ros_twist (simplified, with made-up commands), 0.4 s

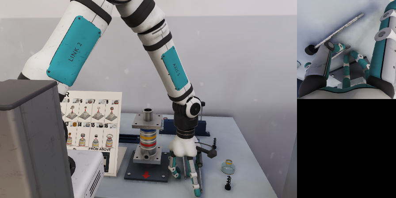R 331 -331 15, 0 0 -100, -2 100 0, 24, tips 0 -20 147, 111 -36 131, 12 16 147, -12 16 146, -112 -36 130. Base. Camera -326 -287 520, 94 11 -34, 11 -99 -1

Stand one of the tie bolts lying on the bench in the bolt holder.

twist: {linear: {x: 0.013, y: 0.000, z: 0.070}, angular: {x: 0.00, y: 0.00, z: 0.00}}
gripper: {position: 0.024}
thumb: {thumb_x: 0.000, thumb_y: 0.000, thumb_z: 0.000}
index: {index_x: 0.000, index_y: 0.000, index_z: 0.000}
middle: {middle_x: 0.000, middle_y: 0.000, middle_z: 0.000}
ring: {ring_x: 0.000, ring_y: 0.000, ring_z: 0.000}
little: {little_x: 0.000, little_y: 0.000, little_z: 0.000}
cmd_vel: {linear: {x: 0.000, y: 0.000}, angular: {z: 0.000}}
